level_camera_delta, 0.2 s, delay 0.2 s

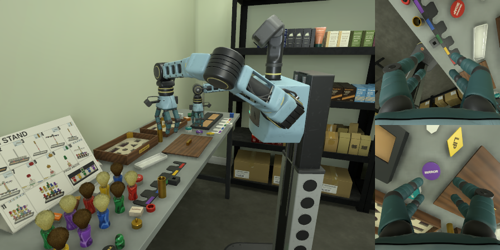R 58 471 1535, -1 100 -1, 24 0 -97, 52, tips 19 -33 131, 19 35 131, -19 35 131, -19 -35 131. L -83 305 934, 0 100 1, -56 -1 83, 47, tips 19 31 131, 19 -32 131, -19 -32 131, -19 32 131. Base. Camera 553, 0 30 95, 100 1 0

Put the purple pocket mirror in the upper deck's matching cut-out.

R513531521501500500496t500500499i500496499m500496499r500504499 L455549411499457500490t500497499i500504499m500504499r500496500
